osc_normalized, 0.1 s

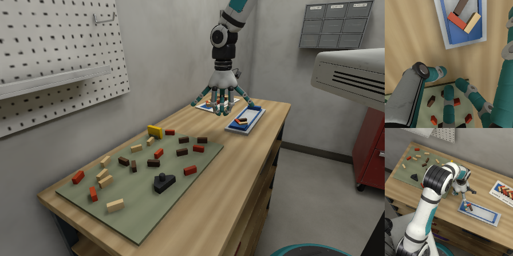R 416 345 920, -5 1 -100, -95 32 5, 22, tips 0 -19 147, 111 -36 130, 12 15 146, -11 15 146, -112 -36 130. Base. Camera -266 584 1207, 88 -16 -45, -20 -98 -3

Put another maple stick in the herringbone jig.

[-0.065, 0.158, 0.002, 0.013, 0.024, -0.151, 0.72, 0.000, 0.000, 0.000, 0.000, 0.000, 0.000, 0.000, 0.000, 0.000, 0.000, 0.000, 0.000, 0.000, 0.000, 0.000, 0.000, 0.000, 0.000]
